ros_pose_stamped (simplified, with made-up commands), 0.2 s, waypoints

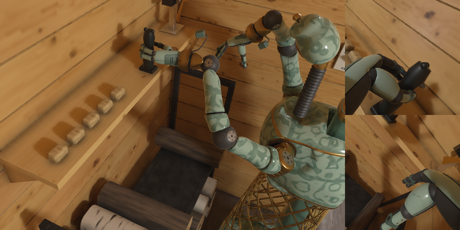R 328 -26 653, 0 0 -100, 100 0 0, 81, tips 13 -10 103, 18 89 104, 3 90 105. L 553 163 740, 85 -52 -9, -52 -85 0, 32, tips 13 -17 105, 18 -61 105, 4 -61 105. Camera 158 947 1235, 27 -70 -66, -91 -41 7
right_pose: {position: {x: 0.3282, y: -0.0259, z: 0.6529}, orientation: {x: -0.707, y: -0.707, z: 0.001, w: 0.000}}
right_gripper: {position: 0.0806}
right_thumb: {thumb_x: 0.0126, thumb_y: -0.0103, thumb_z: 0.1033}
right_index: {index_x: 0.0178, index_y: 0.0890, index_z: 0.1043}
right_middle: {middle_x: 0.0034, middle_y: 0.0896, middle_z: 0.1053}
left_pose: {position: {x: 0.5526, y: 0.1630, z: 0.7401}, orientation: {x: 0.710, y: -0.201, z: 0.649, w: 0.184}}
left_gripper: {position: 0.0319}
left_thumb: {thumb_x: 0.0129, thumb_y: -0.0166, thumb_z: 0.1047}
left_index: {index_x: 0.0183, index_y: -0.0608, index_z: 0.1052}
left_middle: {middle_x: 0.0037, middle_y: -0.0614, middle_z: 0.1054}

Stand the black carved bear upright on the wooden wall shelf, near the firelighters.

right_pose: {position: {x: 0.3280, y: -0.0263, z: 0.6530}, orientation: {x: -0.707, y: -0.707, z: 0.000, w: 0.000}}
left_pose: {position: {x: 0.5425, y: 0.1687, z: 0.7399}, orientation: {x: 0.710, y: -0.200, z: 0.649, w: 0.184}}
left_gripper: {position: 0.0524}
left_thumb: {thumb_x: 0.0129, thumb_y: -0.0037, thumb_z: 0.1046}
left_index: {index_x: 0.0183, index_y: -0.0738, index_z: 0.1052}
left_middle: {middle_x: 0.0037, middle_y: -0.0745, middle_z: 0.1054}
